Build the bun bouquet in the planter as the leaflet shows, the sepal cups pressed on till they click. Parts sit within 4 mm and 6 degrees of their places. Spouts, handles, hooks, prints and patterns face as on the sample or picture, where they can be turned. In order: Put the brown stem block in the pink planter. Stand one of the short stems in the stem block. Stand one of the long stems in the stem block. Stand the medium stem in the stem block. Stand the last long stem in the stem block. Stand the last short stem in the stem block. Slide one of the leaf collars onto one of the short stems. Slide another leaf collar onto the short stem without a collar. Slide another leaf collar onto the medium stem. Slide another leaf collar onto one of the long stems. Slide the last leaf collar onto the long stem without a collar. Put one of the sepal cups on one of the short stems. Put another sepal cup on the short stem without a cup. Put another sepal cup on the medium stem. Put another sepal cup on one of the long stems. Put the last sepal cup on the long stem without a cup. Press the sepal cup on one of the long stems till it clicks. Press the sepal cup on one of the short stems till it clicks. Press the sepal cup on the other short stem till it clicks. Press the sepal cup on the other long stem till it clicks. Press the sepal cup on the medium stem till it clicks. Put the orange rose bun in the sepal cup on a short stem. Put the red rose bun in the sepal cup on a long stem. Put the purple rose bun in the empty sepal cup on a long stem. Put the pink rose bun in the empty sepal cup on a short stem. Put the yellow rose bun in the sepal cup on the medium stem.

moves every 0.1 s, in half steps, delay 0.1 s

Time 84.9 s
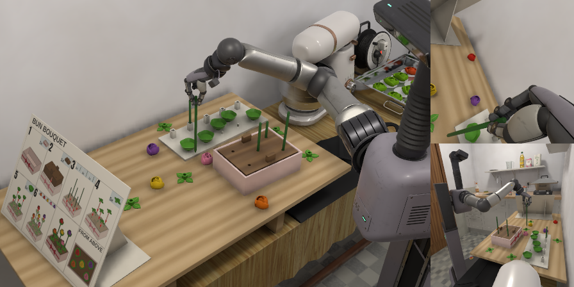C537 R494703576501600501413500549000t513531605i520542605m506545606r492534552e586688578

B494505438
B495505441
B496504452
B497503468
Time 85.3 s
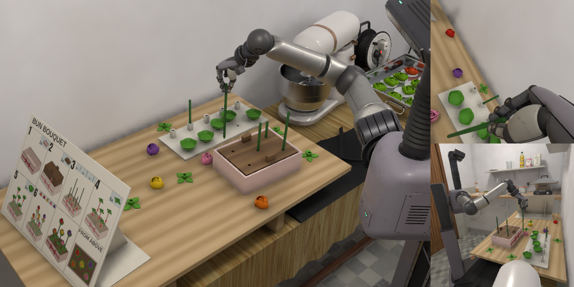C537 R518703594500600501423500564000t513531605i520542605m506545606r492534552e607688580

hold
hold
hold
hold
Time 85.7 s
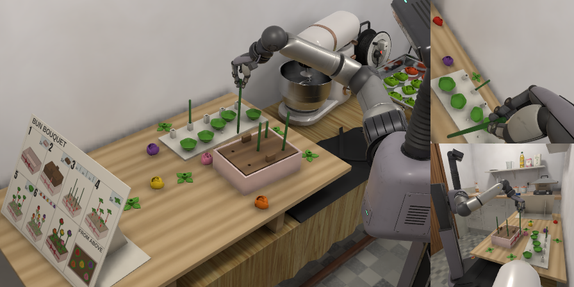C537 R523703597500600501425500566000t513531605i520542605m506545606r492534552e610688580

hold
R500496496
R493488488
R483480475
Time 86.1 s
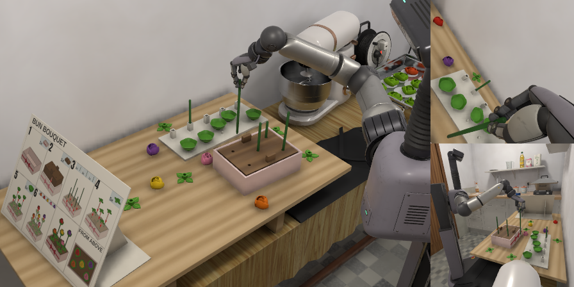C537 R522703597501600501425500566000t513531605i520542605m506545606r492534552e609688580

R468472446
R456468416
R457468388
R472472371498500502500
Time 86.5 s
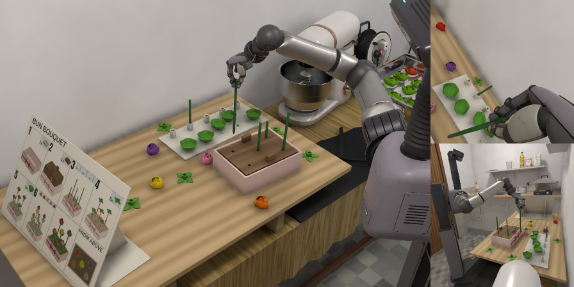C537 R517698588501600501425500566000t513531605i520542605m506545606r492534552e605679580

R504478366
R536486370
R568494383
R585502402
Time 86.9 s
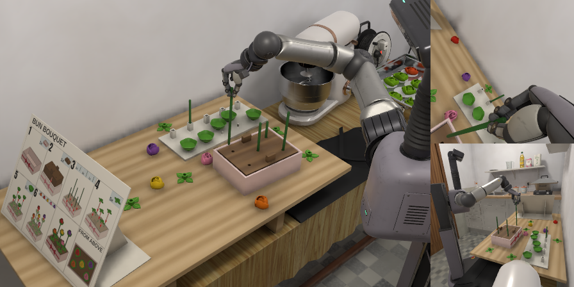C537 R518695568500600500425500566000t513531605i520542605m506545606r492534552e603676579

R580512428
R560516453
R535514476
R517508489
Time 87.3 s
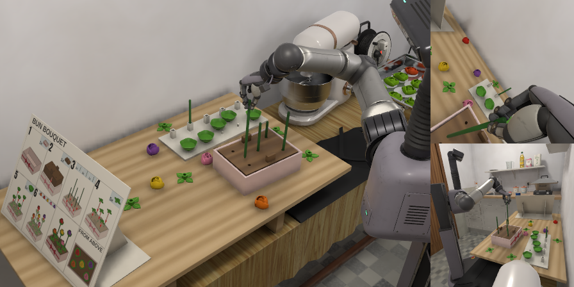C537 R530697557499600500425499566000t513531605i520542605m506545606r492534552e607682580

hold
hold
hold
hold
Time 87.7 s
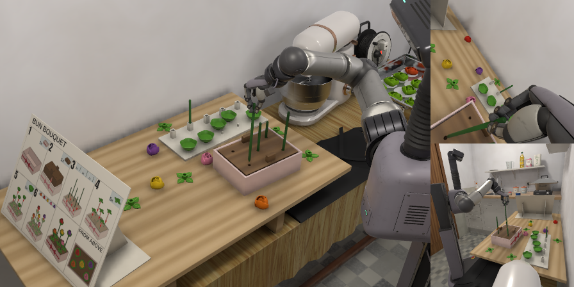C537 R531698556500600500425500566000t513531605i520542605m506545606r492534552e607683580

R502504498
R502508498
R502512498
R502512498
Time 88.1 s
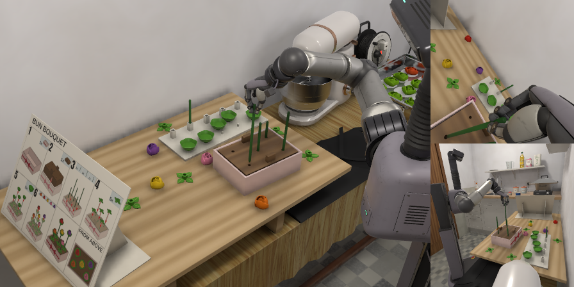C537 R531699556500600500425500566000t513531605i520542605m506545606r492534552e607683580

R500512498
R500512498
R500514498
R500516498
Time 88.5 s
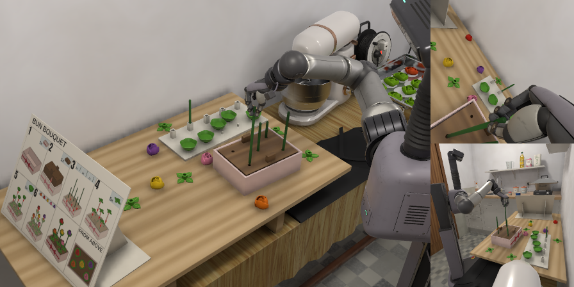C537 R531701556500600500425500566000t513531605i520542605m506545606r492534552e608685580

R500516498
R498512498
R498508498
hold
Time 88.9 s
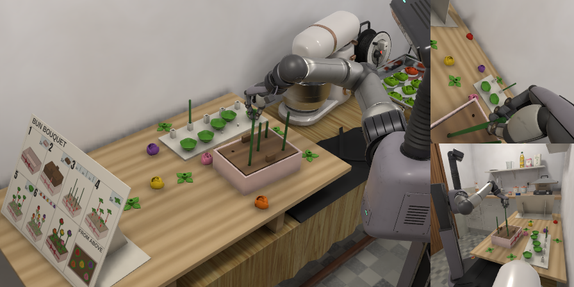C537 R531703556500600500425500566000t513531605i520542605m506545606r492534552e608686580

hold
hold
R500510498
R498524498
R498544498
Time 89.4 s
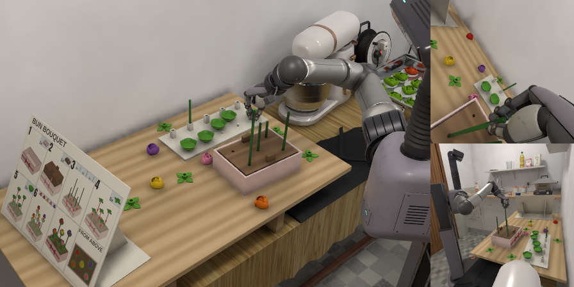C537 R531704556500600500425500566000t513531605i520542605m506545606r492534552e609687580

R498554500500500498500
R500554502
R500546504e516516499
R500534504
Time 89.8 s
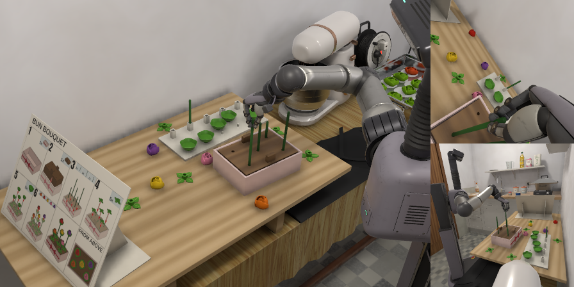C537 R531713556501600500425501566000t513531605i520542605m506545606r492534552e611690579

R500522504
R500512502
hold
hold
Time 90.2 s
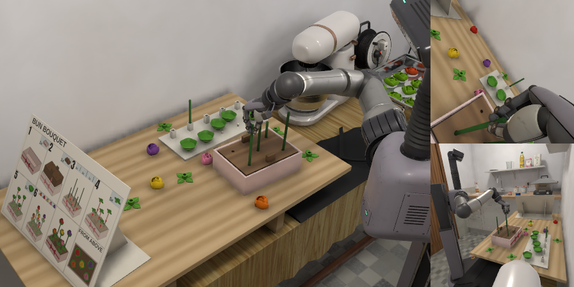C537 R531716557501600500425501566000t513531605i520542605m506545606r492534552e612691579

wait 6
Rt501503499i500499500m500498499
R500498498t500499500i500499500m500499500
R500496498t500498500i500501500m500502500
R498492498t500497500i500504500m500503500
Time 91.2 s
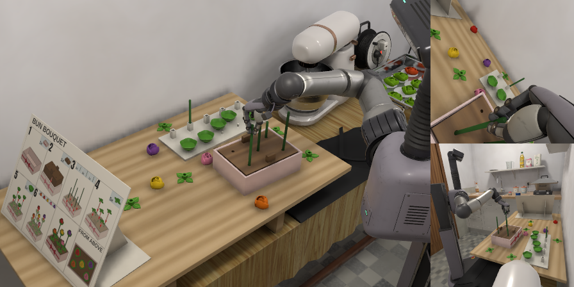C537 R531716557501600500425501566002t513530605i520543606m506545606r492534552e612691579

R498478498t500497500i500505500m500505500
R500464500t500493500i500512500m500509500r500500501
R498444502t500490500i501521499m500512500r500500502
R492432510t500493499i500517499r500499503
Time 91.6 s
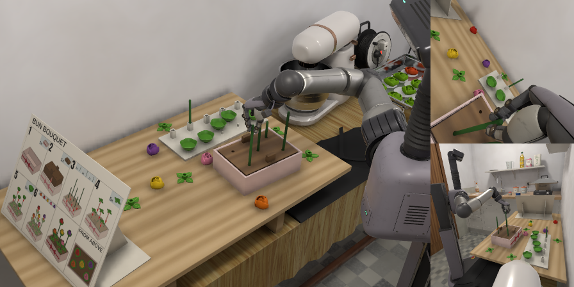C537 R531713557501600500425501566014t513524605i520548607m506552606r492534552e611689580

R477436531502502500500i500508499
R457450554t500499500r500500502
R440474581i500498500
R427496599500502500500
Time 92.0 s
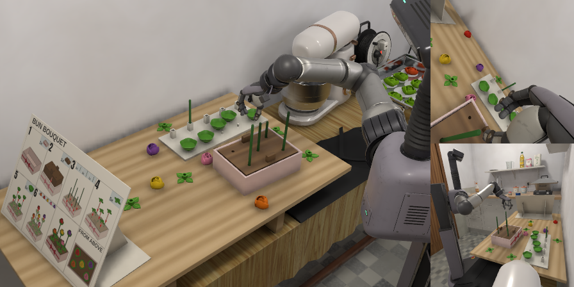C537 R527704563501600500426500567029t513519604i520560605m506560606r492534555e607684580

R421518608
R419530612502504502500
R419540612
R419546612502504502500
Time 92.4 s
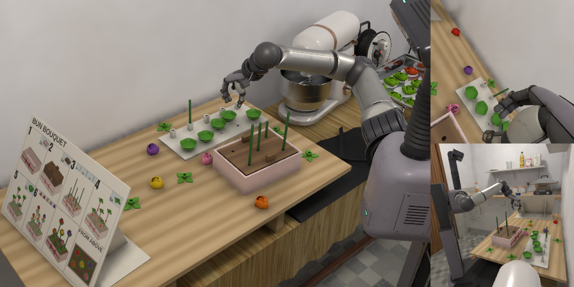C537 R514706580501600500427501568028t513519605i520559605m506560606r492534555e603679579

R421552610
R421554608
R421556608502502502500
R421558608
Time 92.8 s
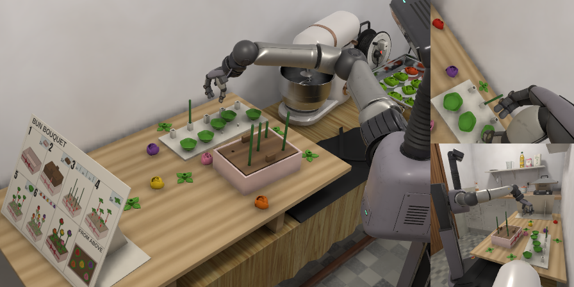C537 R502714598501600499428501569028t513519605i520559605m506560606r492534555e592672577

R423558604502504502500
R427556599
R440546581
R455536558
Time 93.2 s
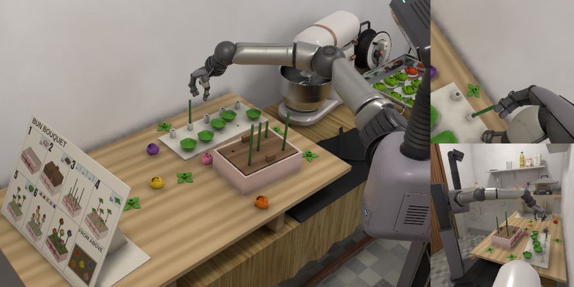C537 R490723614501600499429501570028t513519605i520559605m506560606r492534555e574672570

R474522533
hold
hold
R500500500
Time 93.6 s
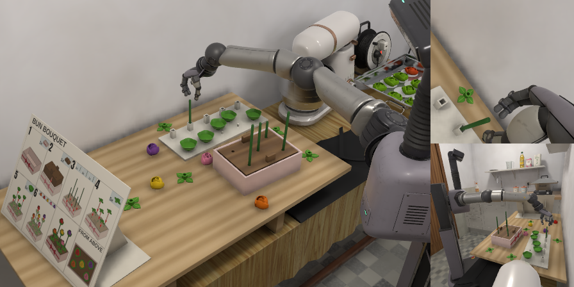C537 R485727620500600500429500570028t513519605i520559605m506560606r492534555e567676566

hold
hold
hold
R498506498t500506500i500495500m500494500
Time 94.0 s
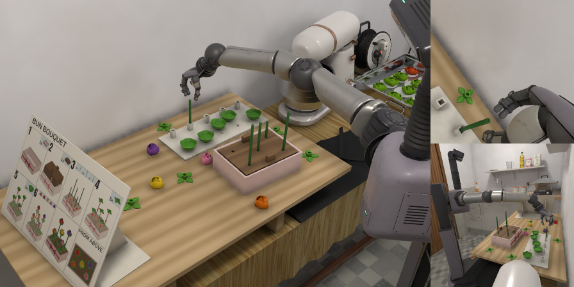C537 R485727621500600500429500570028t513519605i520559605m506560606r492534555e566676566

R494518498498500502500
R494532498i500494500m500494500
R496540498t500505500i500494500m500494500
R500540498t500505500i500494500m500494500
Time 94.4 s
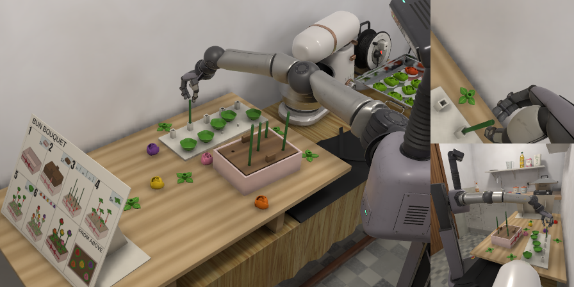C537 R484732621500600499429500570015t513525605i520553606m506552606r492534555e564679565

R502534496t500505500i500494500m500494500
Rt500505500i500494500m500493500
R502510498t500505500i500494500m500493500
R502502498t500505499i500494499m499495499
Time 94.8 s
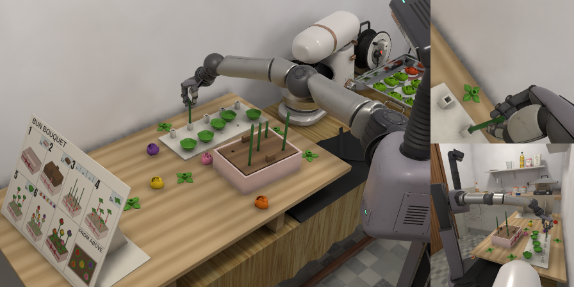C537 R484736620499600499429500570002t513530605i520546606m506545606r492534555e564681565

Rt500503499i499498499m499498499
Rt500505498i499498499m499498498r500500498
Rm500499499
Rt500506498i499496498m500498499r500500497
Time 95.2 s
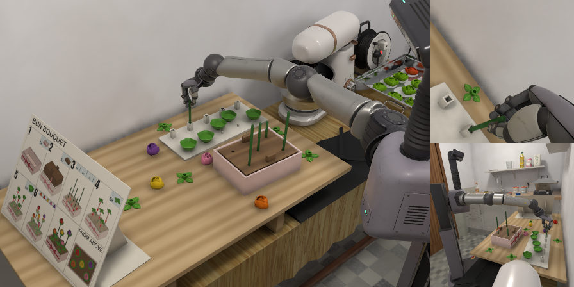C537 R484736620499600499429500570000t513532604i520546606m505543605r492534554e564681565

hold
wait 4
Rt501504499i499497499m500498499r500501499
R502496496
hold
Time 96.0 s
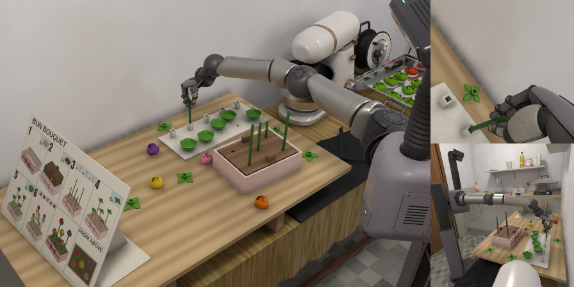C537 R484736620499600499429500570000t512532604i520545605m505542605r492535552e564681565

hold
R502496498
hold
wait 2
R502484496
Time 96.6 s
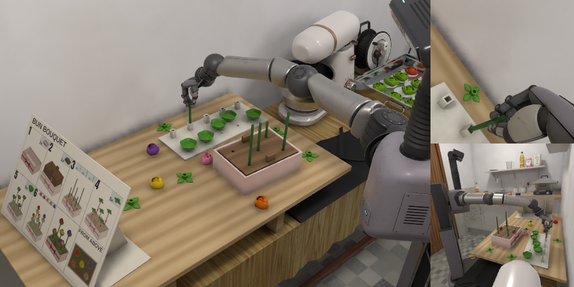C537 R484736620499600499429500570000t513532604i520545605m505542605r492535551e564681565

R502468496
R502448498
R504432496
R511420486
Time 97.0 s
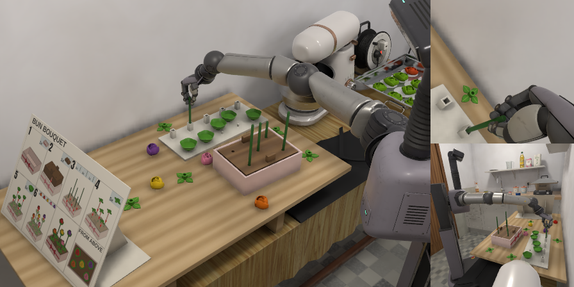C537 R484731620500600499429500570000t513532604i520545605m505542605r492535551e565678565

R521414471500498500500e553450529
R541420446500496500500e590446544
R558432423e612460551
R571450403502496500500e622482552
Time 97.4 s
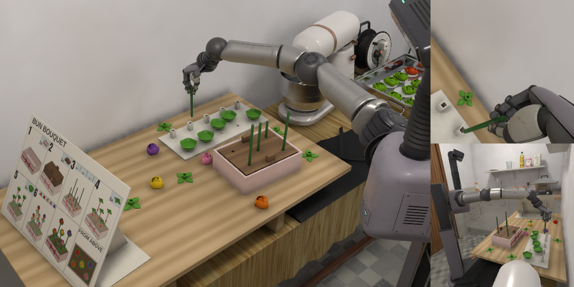C537 R488719616500600499428500569000t513532604i520545605m505542605r492535551e576670571

R577468390502494500500
R579482386
R580494384500494500500
R580502384500494500500
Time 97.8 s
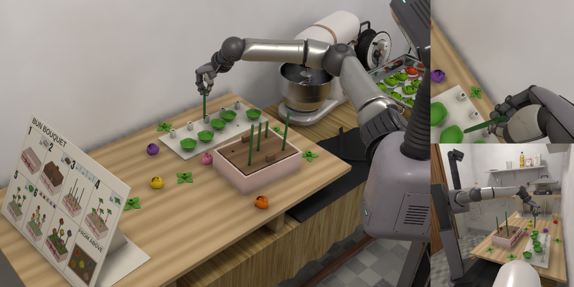C537 R500714599499600500426499568000t513532604i520545605m505542605r492535551e595672578

R580508384500494500500
R577512388500494500500
R575516395
R560514415500496498500
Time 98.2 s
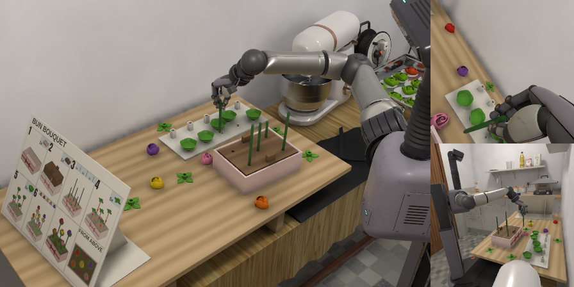C537 R512715581499600501424499565000t513532604i520545605m505542605r492535551e605683580

R545512438
R526508463
hold
hold
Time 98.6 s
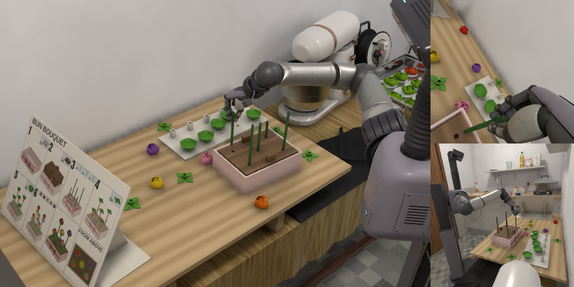C537 R519717572499600501423499564000t513532604i520545605m505542605r492535551e608687580

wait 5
R498500498
hold
hold
hold
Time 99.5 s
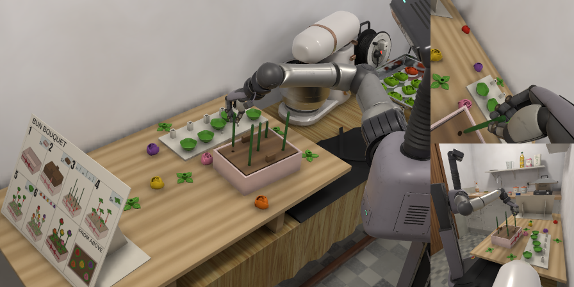C537 R519717572500600501423499564000t513532604i520545605m505542605r492535551e608687580

R502504496
R502510494
R502514494
R500514496
R500512498
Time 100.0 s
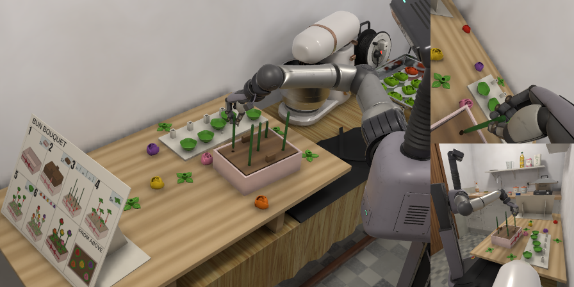C537 R519719571500600501423499564000t513532604i520545605m505542605r492535551e609688580

R500510498
R500512498t499505498
R500516498
R500516498
